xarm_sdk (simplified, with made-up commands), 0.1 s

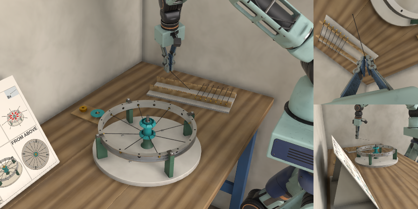R 575 -163 160, 9 -22 -97, 46 88 -15, 5. Base. Camera -19 967 752, 42 -75 -51, -86 -51 3
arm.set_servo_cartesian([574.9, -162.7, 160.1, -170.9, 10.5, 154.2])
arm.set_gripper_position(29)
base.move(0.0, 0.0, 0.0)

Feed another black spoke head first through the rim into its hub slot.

arm.set_servo_cartesian([587.2, -153.4, 167.2, -174.5, 15.2, 133.5])
arm.set_gripper_position(0)
base.move(0.1, 0.0, 0.0)
